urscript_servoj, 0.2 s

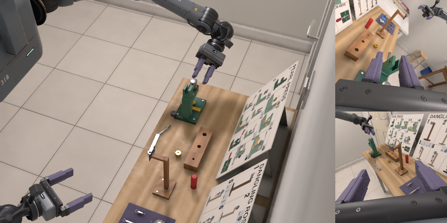R joints -44 73 21 127 -16 26 -125, 410 -244 1057, 49 85 -21, 86 -50 0, 94. L joints 81 50 -118 49 -7 89 -96, 572 351 997, -7 -95 -31, -86 -10 50, 35. Torso joints 447. Base. Camera 887 -755 2114, -25 61 -75, 93 37 0
servoj([-0.7738, 1.2680, 0.3690, 2.2091, -0.2731, 0.4468, -2.1781]) # right
rq_move(0) # right
servoj([1.4174, 0.8691, -2.0585, 0.8468, -0.1278, 1.5515, -1.6806]) # left
rq_move(161) # left
set_torso([0.447])
set_base([0.000, 0.000, 0.0000])

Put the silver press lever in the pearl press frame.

servoj([-0.7748, 1.2674, 0.3704, 2.2096, -0.2741, 0.4467, -2.1783]) # right
servoj([1.4782, 0.8568, -2.0568, 0.9373, -0.2859, 1.4402, -1.4819]) # left
rq_move(180) # left
set_base([0.000, 0.000, 0.0002])
